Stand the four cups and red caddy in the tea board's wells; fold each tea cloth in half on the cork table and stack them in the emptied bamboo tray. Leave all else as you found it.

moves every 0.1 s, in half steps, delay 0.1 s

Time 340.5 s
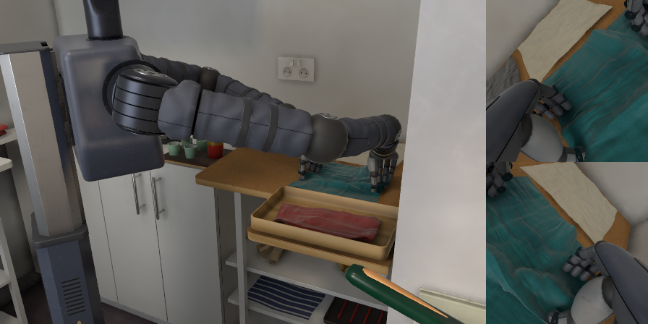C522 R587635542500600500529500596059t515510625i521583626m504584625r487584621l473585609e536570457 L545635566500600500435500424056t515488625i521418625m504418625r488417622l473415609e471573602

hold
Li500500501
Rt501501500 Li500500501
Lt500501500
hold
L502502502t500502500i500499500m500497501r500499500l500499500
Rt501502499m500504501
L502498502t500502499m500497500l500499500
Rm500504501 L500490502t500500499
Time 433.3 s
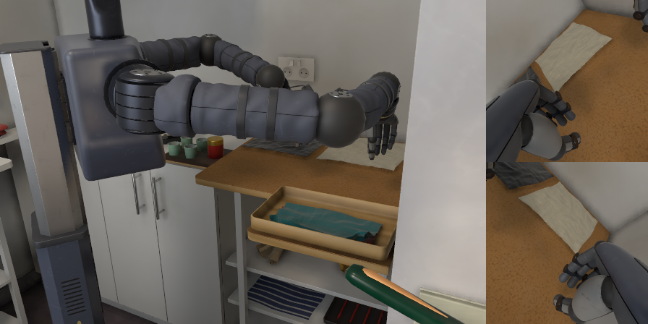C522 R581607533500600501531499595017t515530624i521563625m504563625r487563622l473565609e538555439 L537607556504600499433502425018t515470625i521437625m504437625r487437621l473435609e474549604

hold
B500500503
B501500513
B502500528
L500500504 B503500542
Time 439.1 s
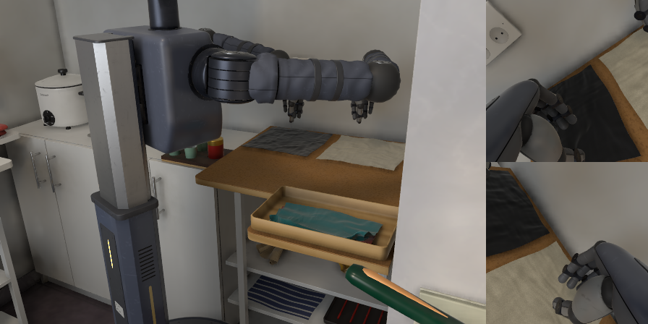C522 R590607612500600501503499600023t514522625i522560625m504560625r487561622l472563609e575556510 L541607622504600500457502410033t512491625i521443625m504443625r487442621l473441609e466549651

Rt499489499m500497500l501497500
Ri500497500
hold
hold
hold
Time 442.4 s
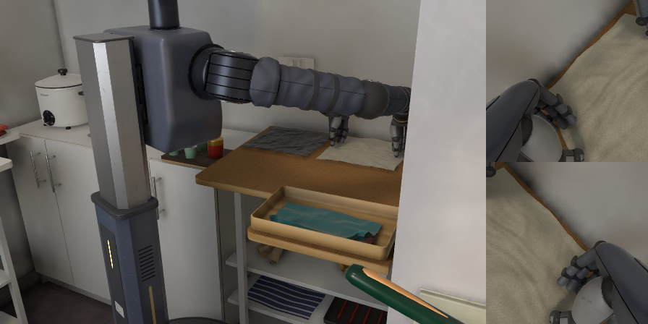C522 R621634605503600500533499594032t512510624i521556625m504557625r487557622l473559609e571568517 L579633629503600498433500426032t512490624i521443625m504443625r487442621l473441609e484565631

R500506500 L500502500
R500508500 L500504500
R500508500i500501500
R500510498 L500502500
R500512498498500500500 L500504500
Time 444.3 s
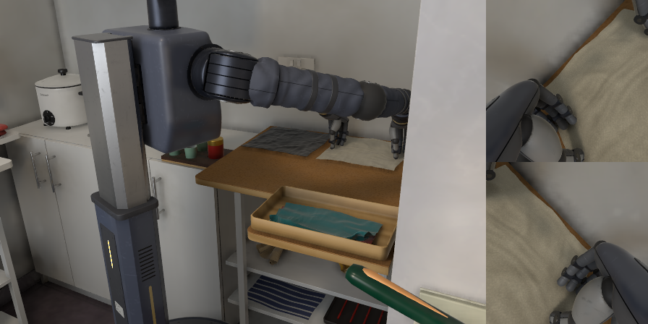C522 R621635605504600500533499594032t512510624i521556625m504557625r487557622l473559609e571569518 L579635629503600498433500426031t512490624i521444625m504444625r487442621l473441609e485566630

hold
hold
L500512498
hold
hold
R502512498500500500500 L500510498
L500510498500500500500
R502514498502500500500 L500510498502500498500
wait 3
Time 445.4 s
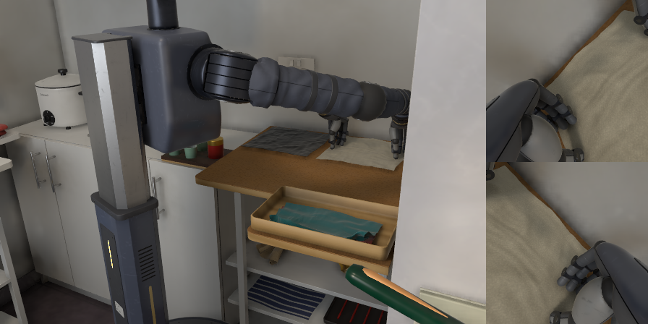C522 R621635605504600500534498594032t512510624i521556625m504557625r487557622l473559609e571569518 L579635629504600499433502426031t512489624i521444625m504444625r487442621l473441609e484566630

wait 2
Lt501486502
Lt501484502
Lt502481501
Lt504476499
R502514500 Lt505474497
Lt505474497
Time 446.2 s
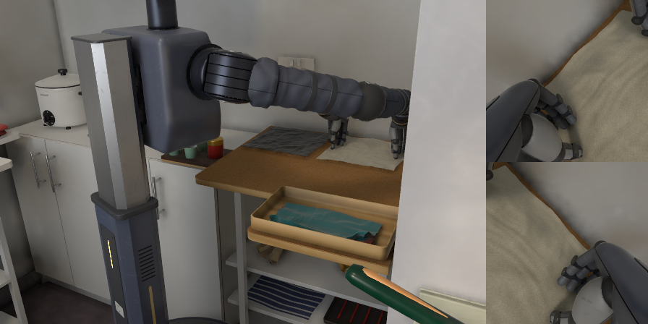C522 R621635605504600501534498594031t512511624i521557625m504557625r487557622l473559609e571569517 L579634628503600498432500426023t511481627i521443625m504443625r487442621l473441609e484566630

hold
Lt504483497
hold
hold
Rt501504500
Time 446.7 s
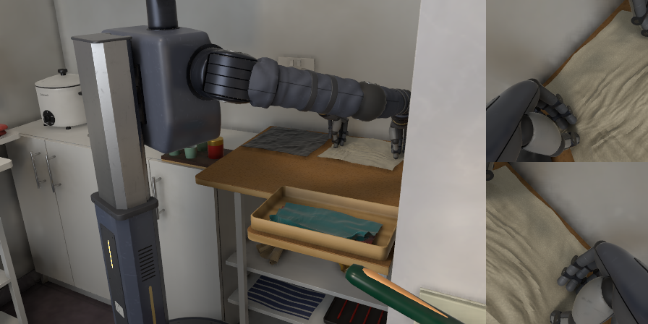C522 R621635605504600501534498594031t512511624i521557625m504557625r487557622l473559609e571569517 L579634628503600498432501426010t514467626i521443625m504443625r487442621l473441609e484566630

Rt502516502
Rt502517501
Rt502519501
Rt503524498
Rt503525498
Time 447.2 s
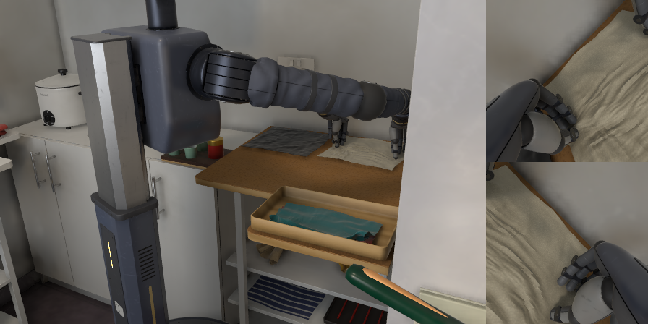C522 R621634604504600500534499594026t512516626i521557625m504557625r487557622l473559609e571569517 L579635628503600498433501426003t515462625i521443625m504444625r487442621l473441609e484566630

Rt504528496
Rt504532493
Rt504534490
Rt505532488
Rt504520492
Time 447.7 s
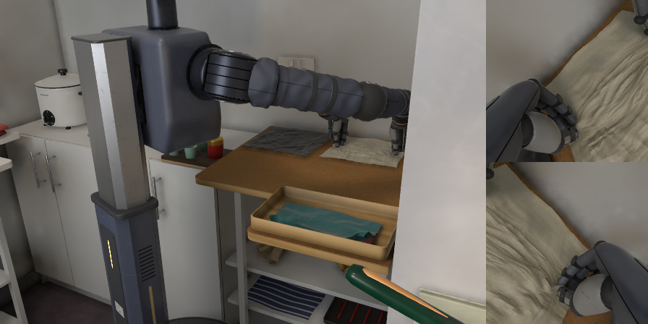C522 R621635605504600500534498594000t515544622i521556625m504557625r487557622l473559609e571569517 L579635628503600498432501426003t515462625i521443625m504444625r487442621l473441609e484566630

Rt502507498i500501501
Rt502501500i499499501
Rt501499501i499497500
Rt501499501i499499501
hold
Ri500503500
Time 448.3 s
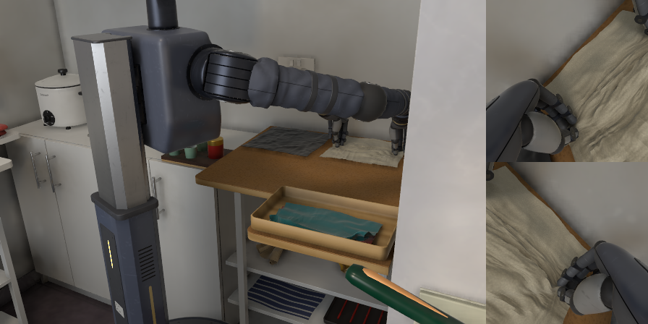C522 R621635605504600501534497594000t514542624i520555626m504557625r487557622l473559609e571569517 L579635628504600498433501426003t515462625i521443625m504444625r487442621l473441609e484566630

Ri502507500
Rt501503501i501494500m500495500r500494500l500495500 Lt500499500i500505500m500504500r500505500l500505500
Rt501498501i500496500 L504512506
Ri500494499m500495500r500494499l500495500 Lt500499500i500506500m500505500r500505500l500505500
Ri500494498m500494499r500494499l500495500 Li500506499m500505500r500505500l500505500
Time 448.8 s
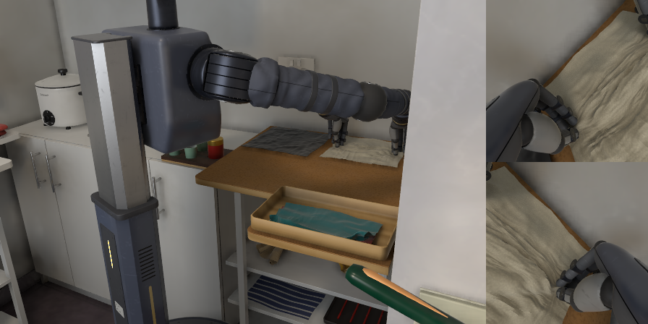C522 R621635605504600502534497594000t514541625i521553626m504554626r487552622l473555609e571569517 L579634628504600498433501426002t515463625i521446626m504447625r487446622l473445609e484566630

Rm500494500l500495500 Li500507498m500505500r500505500l500505500
Rt501503499m500498499l500496500 Lm500505500r500505500l500504500
Rt502510497i499493497m500498498 Lt500489497m500502499
Rt502517494i498489496m501496497 Lt501482495i499506498m500503498
Rt503520493i498488495m501495497 Lt502477492i498509496m500504497
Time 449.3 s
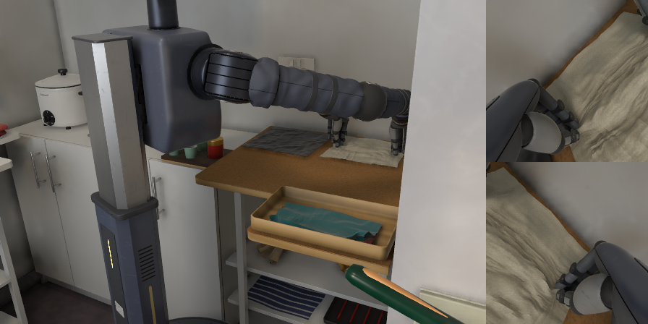C522 R621635606504600501533497594000t514539625i522550626m504551626r487547621l472549609e571569517 L579634629504600499433502426000t515464625i521451625m504450626r487453622l472451609e484566630

hold
Li499511496m501506497
hold
hold
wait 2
R502510498 L500508500
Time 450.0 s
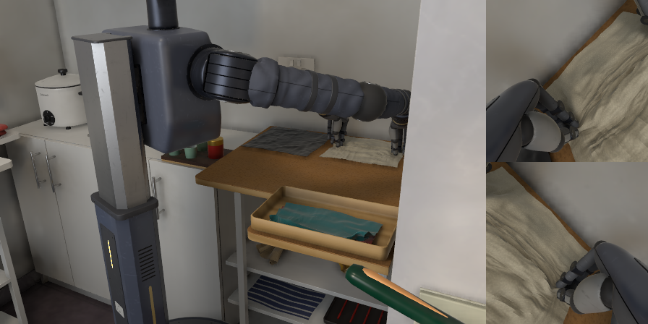C522 R621635605504600501534497594000t514541624i521552626m504552626r487547621l472549609e571569517 L579635629504600499433502426000t516461625i522451625m505449625r487453622l472451609e484566630

R502506498 L500504500
R502498496 L500496500m500506497
R500488496498500500500 L498486500
R500476496 L498476500
R498468496t503518493 L496470498
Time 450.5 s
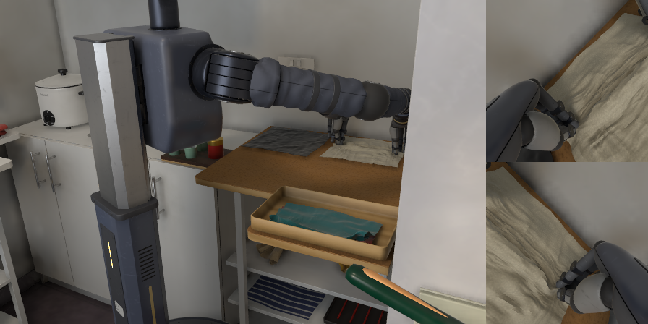C522 R621632605504600500533498594000t514541624i521552626m504552626r487547621l472549609e572567515 L579632628503600498433501426000t514456623i522451625m504452624r487453622l472451609e484565631

R498470496 L496470498
R498474498 L498476498
R498482498 L500484498
R498490498 L500490498t502494498i499504498m500501500r500496500l500496500
L500494498m500501500
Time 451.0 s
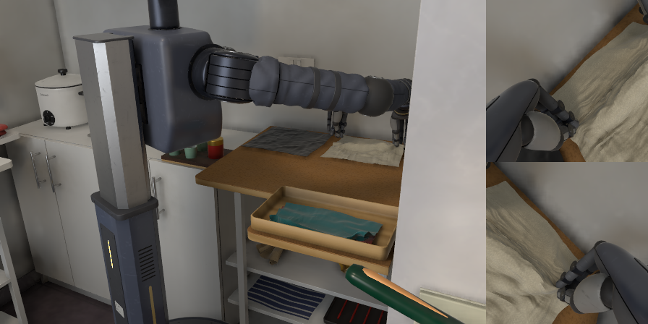C522 R620626604504600500533498594000t514541624i521552626m504552626r487547621l472549609e573565513 L579626628503600499433501426000t514456623i522450626m504451625r487452622l472450609e483562633

R500498500 Lt502490496i498507497m500501499
Lt501494498i499505498m500501499
Lt501499500i499503499m500499500
Lt502506500i499497500m500496500r501496500l500497500
Lt502508501i499497501
Lt500512502i500497501m500496500l500497500
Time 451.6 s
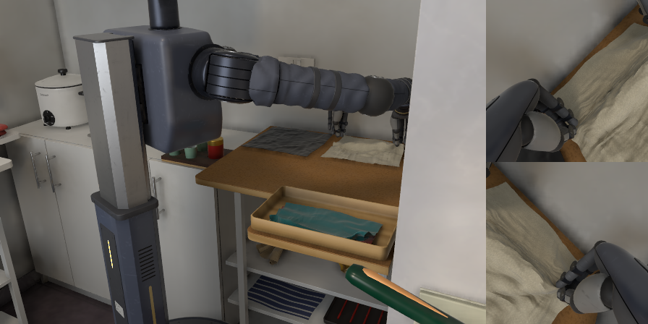C522 R621626604504600500533498594000t514541624i521552626m504552626r487547621l472549609e573565513 L579626628503600499433501426000t515460624i521446626m504448625r488446622l472445609e483562633

Lt498514502i500497500m500496500r500496500l500497500
Lt498514502i500497501m500496501l500497500
Lt498513501l500497500
Lt498512500i500497500
Lt498511500i501497501
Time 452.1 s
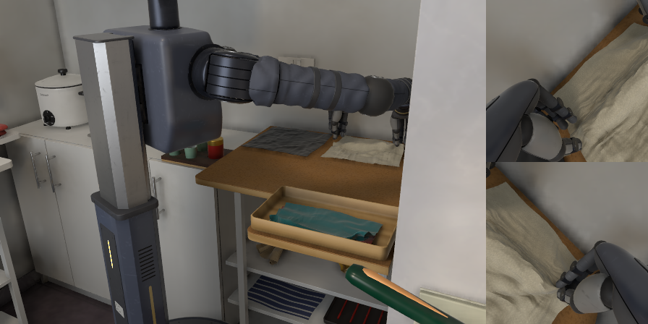C522 R621626604504600500533498594000t514541624i521552626m504552626r487547621l472549609e573565513 L579626628503600499433501426023t513480626i521442628m504443626r488443622l472441609e483562633

Lt498510499
Lt499510499i500497501
Lt499508499i500497501
Li500497501
Lt500502499i500497500
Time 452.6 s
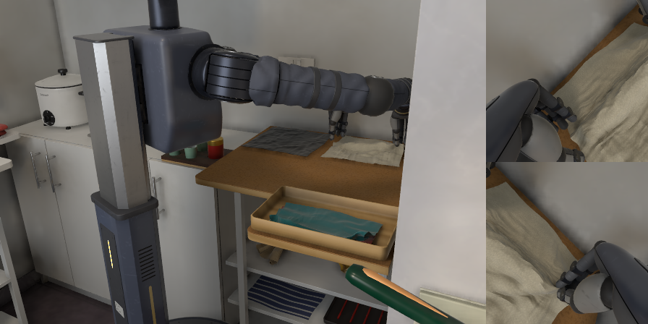C522 R621626604504600500533498594000t514541624i521552626m504552626r487547621l472549609e573565513 L579626628503600498433501426038t511494625i521439628m504443626r488443622l472440609e483562633

Lt500499499i501493501
L500504502502502500500i500498500
L504508506
L506514508500502498500i500501500
L508518508500502498500i500502499
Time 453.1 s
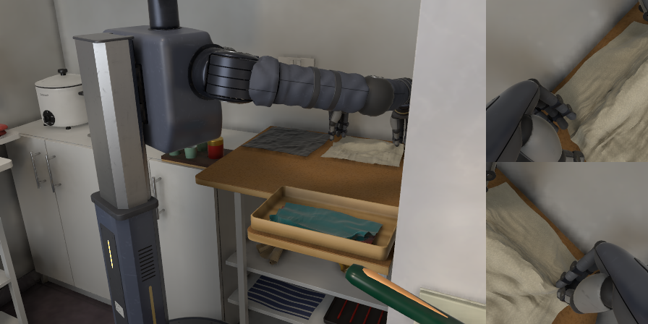C522 R621626604504600500533498594000t514541624i521552626m504552626r487547621l472549609e573565513 L579627629504600499432502427039t511493624i521436629m504443626r488443622l472440609e484563632

L506524508i500501499
L506524504
L502520502i500504499
L500512500i500506498
L500506500
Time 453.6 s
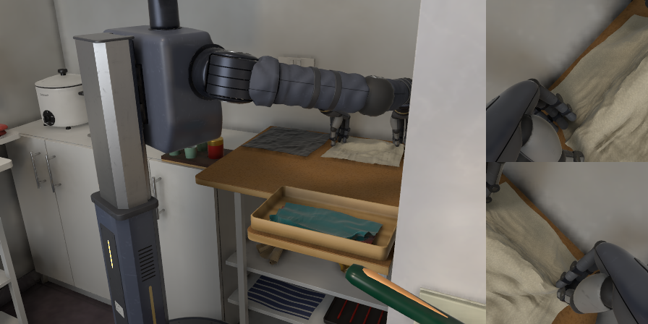C522 R621626604504600500533498594000t514541624i521552626m504552626r487547621l472549609e573565513 L580633630504600499431502427036t511493624i521441627m504443626r488443622l472440609e484566630

L500502500
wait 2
L500502498
L502506498
L504506498
L502504500
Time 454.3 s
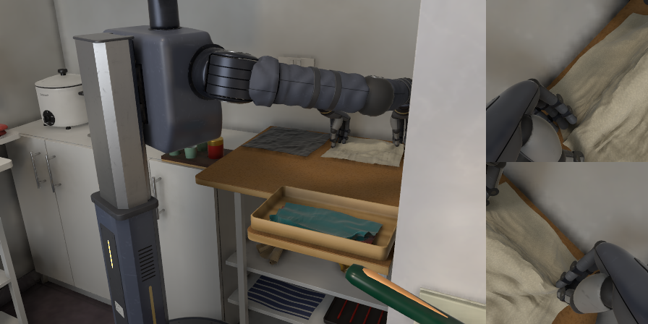C522 R621626604504600500533498594000t514541624i521552626m504552626r487547621l472549609e573565513 L581634630504600499431502427035t511493624i521443626m504443626r488443622l472440609e485567629

L500502500
L500504500
L500504500
L500506500
hold
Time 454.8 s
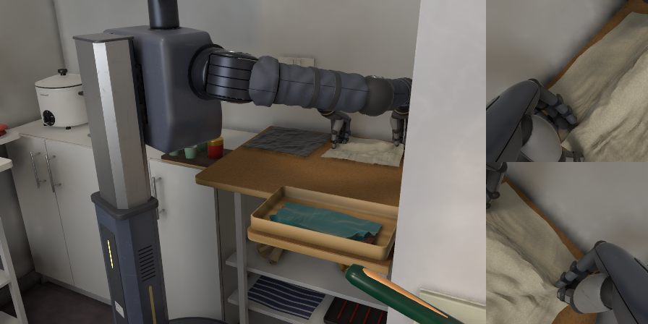C522 R620626604504600500533498594000t514541624i521552626m504552626r487547621l472549609e573565513 L581635630504600499431502427035t511493624i521443626m504443625r488443622l472440609e485567629

hold
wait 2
Lt503477501
Lt502481502
Lt502479501
Lt504476499
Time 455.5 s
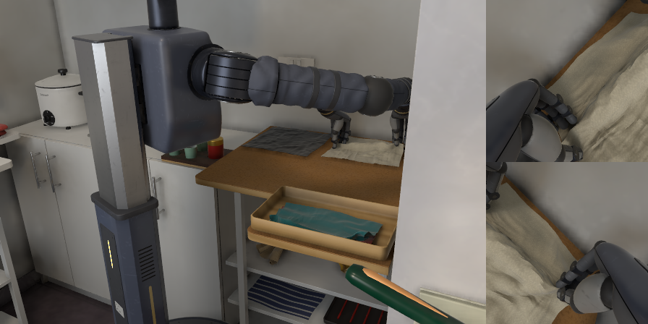C522 R620626603504600500533498594000t514541624i521552626m504552626r487547621l472549609e573565513 L581634629504600499431502428027t511484626i521443626m504443626r488443622l472440609e485567628

Lt505474498
hold
hold
hold
hold
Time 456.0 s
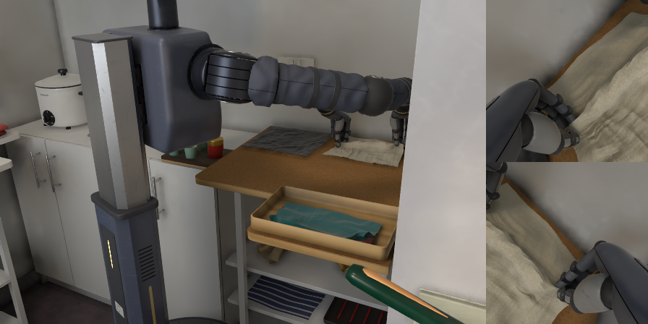C522 R620626604504600500533498594000t514541624i521552626m504552626r487547621l472549609e573565513 L581634629504600499431502428009t513466626i521443626m504443626r488443622l472440609e485567628

hold
Lt502493499i500506500m500506500r500505500l500506500
hold
Lt502493498i500507499m500506499r500505500l501506500
Li500507498m500506499r500505500l501506500
Lt502487497i499503499m500501499r500506500
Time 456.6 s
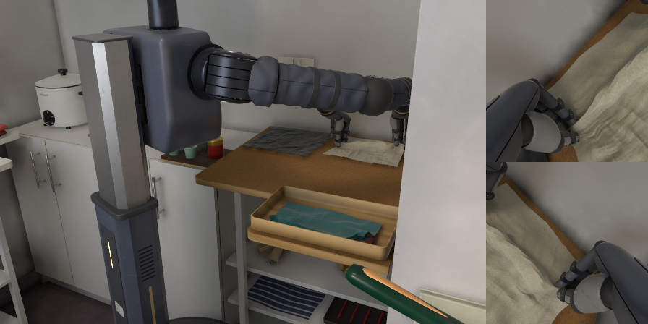C522 R620626604504600500533498594000t514541624i521552626m504552626r487547621l472549609e573565513 L581634629504600499431502428002t513467626i522450625m504450625r488449622l472448610e485567629

Lt503481494i499504498m500502498
Lt503474492i499507497m501503498
L502502502500500500500t503476492
L500500502
L498500504i498510496e496508504
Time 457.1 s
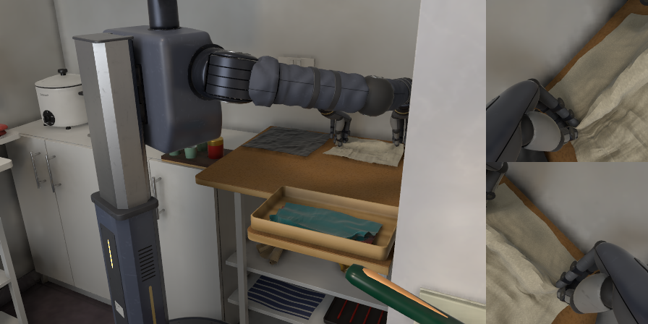C522 R621626604504600500533498594000t514541624i521552626m504552626r487547621l472549609e573565513 L582634629504600499431502428000t514461625i522448626m505449626r488453622l473451610e485567629

L496492504502498500500m500505497e494510504
L494482504e494502508
L494474500t503479492
L494472498
L494472496500498500500
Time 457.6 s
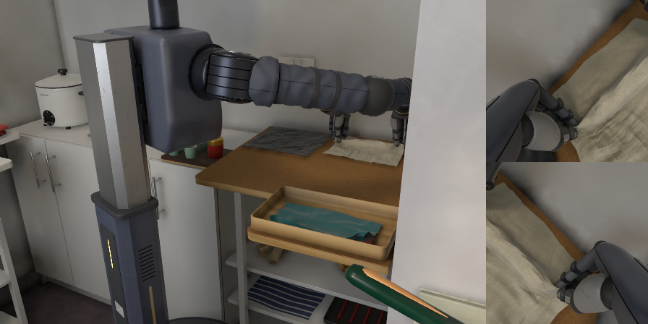C522 R621626604504600500533498594000t514541624i521552626m504552626r487547621l472549609e573565513 L580629629504600500432503427000t513461625i521448626m504449625r488453622l473451610e484567631

L494476496
L494482496
L496488498
hold
hold
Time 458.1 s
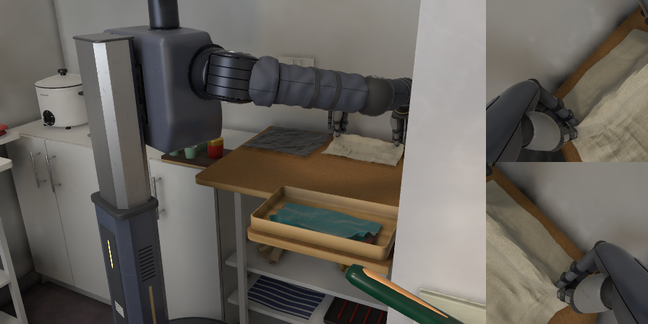C522 R620626604504600500533498594000t514541624i521552626m504552626r487547621l472549609e573565513 L579625629504600500432503426000t513461625i521448626m504449625r488453622l473451610e483565632

hold
R500492500 L500494498
R500486500 L498486498
R500476500 L498476498500500498500
R498468500502500498500 L496468498
R498458500 L496460498
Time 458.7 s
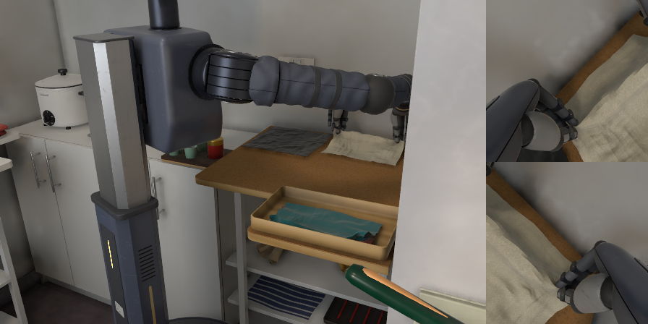C522 R621621604504600501533498594000t514541624i521552626m504552626r487547621l472549609e574563512 L579620628505600500432503426000t513461625i521448626m504449625r488453622l473451610e482563634

R496456498502498500500 L494456496
R496452498 L494452496500500498500
R496454498502500500500 L492452496502498498500e493472512
R494452498504500498500 L490454494502498498500e496472510
R490454496504498498500 L488456493502498498500e496474510
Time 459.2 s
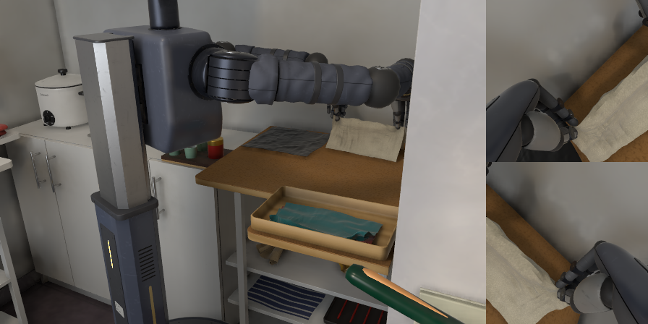C522 R620610604505600503533496594000t514541624i521552626m504552626r487547621l472549609e575559509 L577609627506600501433505426000t513461625i521448626m504449625r488453622l473451610e481558636

R485458487504498498500 L481462487502498498500
R479464481 L475468479504500498500
R473476475504498500500 L469478472504500496500
R467488470504498498500e501490448 L467490470
R466496466504500498500e499490444 L466498468502498498500
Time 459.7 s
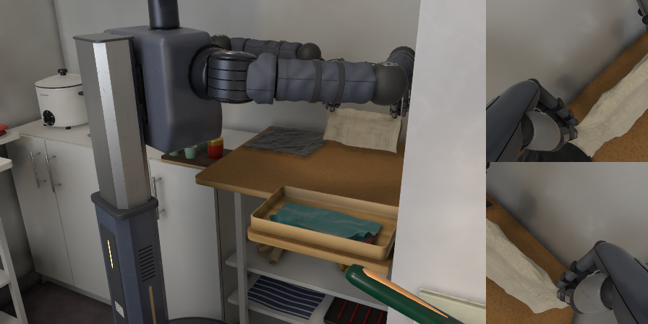C522 R613601598506600507531491595000t514541624i521552626m504552626r487547621l472549609e576554497 L571601621509600504434509426000t513461625i521448626m504449625r488453622l473451610e478553640

R468498466504500500500 L466498468502498498500
R471500471504500500500 L469498470502500498500
R475498475 L475500475502500498500
R481498481502498500500 L481502483
R487500487 L487500489
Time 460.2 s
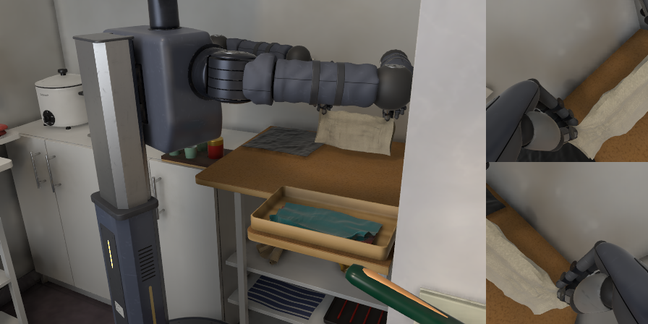C522 R606600591507599510531488594000t514541624i521552626m504552626r487547621l472549609e575554486 L563600614511599506435512425000t513461625i521448626m504449625r488453622l473451610e477554642

L492498494
hold
L500500500
hold
L500500500502500500500
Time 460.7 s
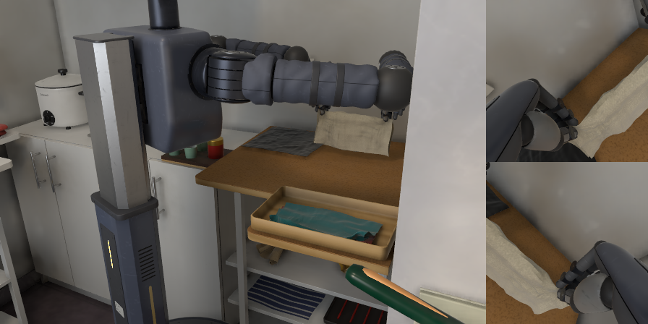C522 R605600590507599511530488594000t514541624i521552626m504552626r487547621l472549609e575554485 L562600613511599506435512425000t513461625i521448626m504449625r488453622l473451610e477554642

hold
hold
hold
hold
hold
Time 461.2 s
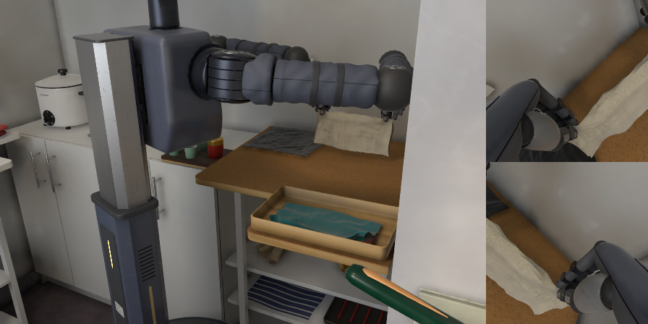C522 R605600590507599511530488594000t514541624i521552626m504552626r487547621l472549609e575554485 L562600613511599507435512425000t513461625i521448626m504449625r488453622l473451610e477554641

hold
hold
hold
B496500500
B485500500
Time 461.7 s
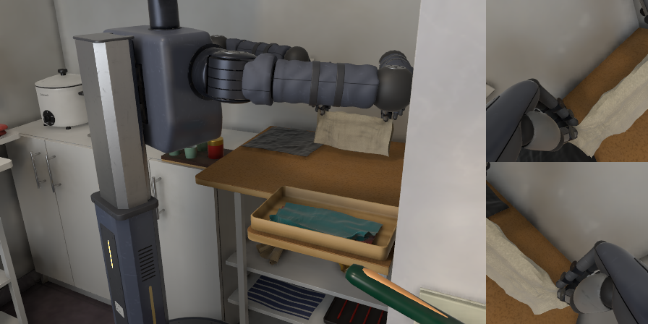C522 R605601590507599511530488595000t514541624i521552626m504552626r487547621l472549609e574554485 L562601613511599507435512425000t513461625i521448626m504449625r488453622l473451610e476554641

B469500500
B456500501
B448500501
B447500501
B451500501
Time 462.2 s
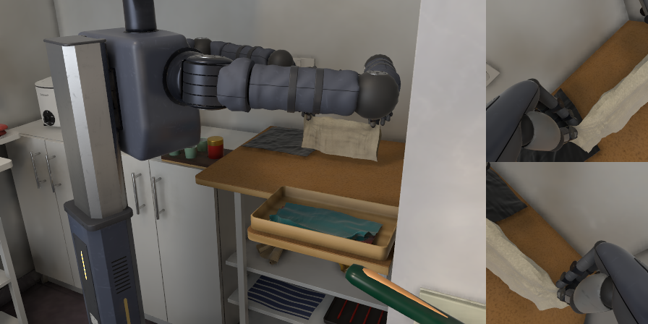C522 R587600574507599511530487594000t514541624i521552626m504552626r487547621l472549609e557554469 L544600597511599507435513425000t513461625i521448626m504449625r488453622l473451610e459554626

B461500501
B476500500
hold
hold
hold
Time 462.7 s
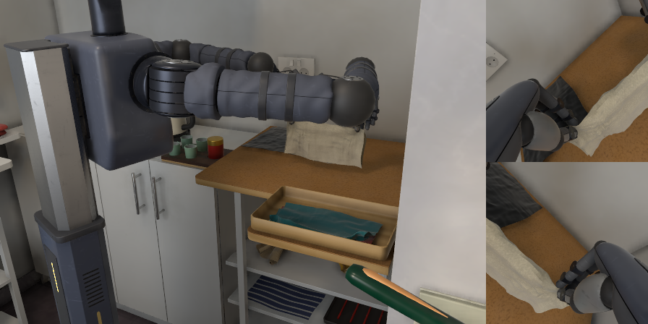C522 R579600567507599511530488595000t514541624i521552626m504552626r487547621l472549609e549554462 L536600590511599507435513425000t513461625i521448626m504449625r488453622l473451610e450554619

hold
hold
hold
hold
hold
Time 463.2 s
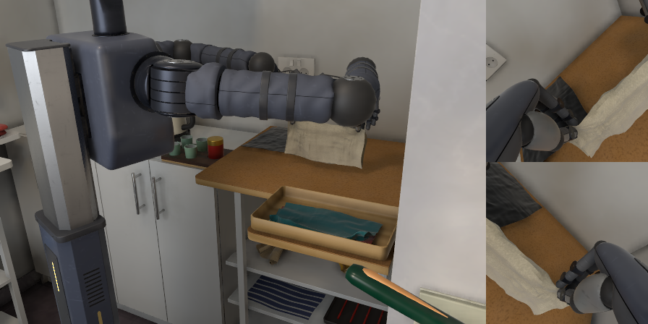C522 R579600567507599511530488594000t514541624i521552626m504552626r487547621l472549609e549554462 L536600590511599507435512425000t513461625i521448626m504449625r488453622l473451610e451554619

hold
hold
hold
R498500502
R498500506 L498500504 B500500498
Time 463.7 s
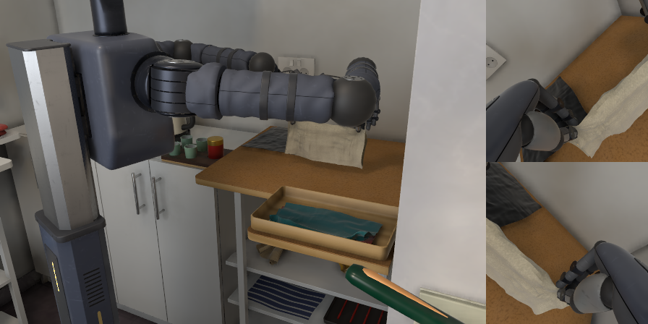C522 R579600567507599511530488594000t514541624i521552626m504552626r487547621l472549609e549554462 L536600590511599507435512425000t513461625i521448626m504449625r488453622l473451610e451554619

R500500508500498500500 L498500508500498500500 B499500496
R499498510 L498500508 B499500493
R497498510500498500500 L496500508500498500500 B499500491
R497500514 L495498512500498500500 B498500488
R497500520500496500500 L493500516500496500500 B497500486
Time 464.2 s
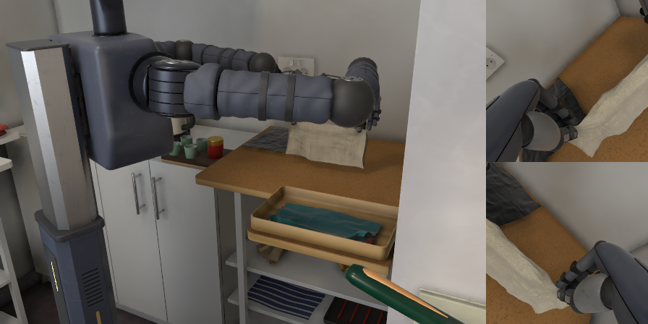C522 R580600565507599510532488594000t514541624i521552626m504552626r487547621l472549609e547554461 L537600589511599507434512426000t513461625i521448626m504449625r488453622l473451610e452554618

R495500526 L491500520500496500500 B497500484
R494500532500496500500 L489500523500496500500 B498500483
R494500536500494500500 L489500527500494500500 B497500481
R492500540500494500500 L488500531500494500500 B497500480
R492500544500494500500 L484500533500494500500 B497500479
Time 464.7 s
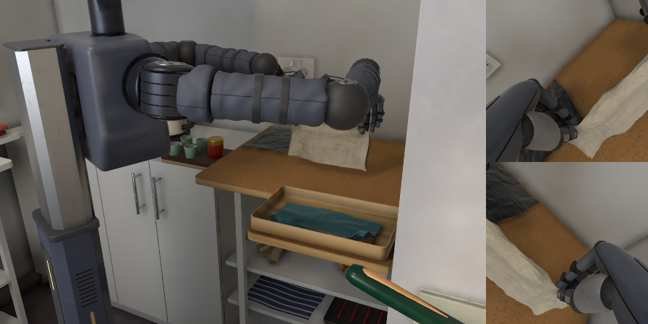C522 R581601562507599510534488593000t514541624i521552626m504552626r487547621l472549609e544555459 L539601586511599506432512427000t513461625i521448626m504449625r488453622l473451610e455554618

R490498548500492498500 L482498537500492500500 B496500478
R489498550500492498500 L482500539500492500500e481496519 B496500477
R489498552500492500500 L482500539500492500500e481494519 B496500476
R489498554502492500500 L482500541500492500500e479494521 B496500476
R489500556502492500500 L482500541500492500500 B496500477
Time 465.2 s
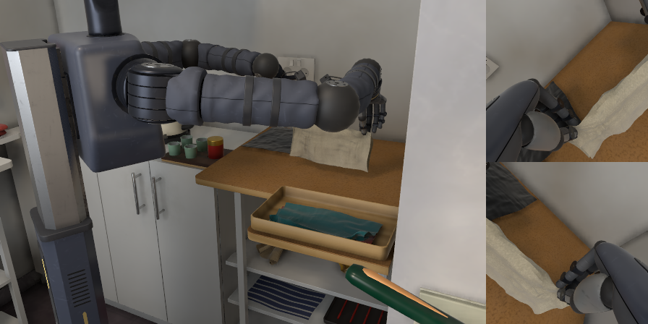C522 R582600560507599510535488593000t514541624i521552626m504552626r487547621l472549609e539556459 L540601585511599506431512428000t513461625i521448626m504449625r488453622l473451610e458553619

R487500555500490500500 L480498543500490500500 B497500477
R487500555500490500500 L480498543500490500500 B497500478
R489500556500492498500 L482500541500492500500 B496500478
R489500554500492498500e499498550 L482500541502492502500 B496500480
R487498549500492500500e500492548 L480500539502492502500 B497500481
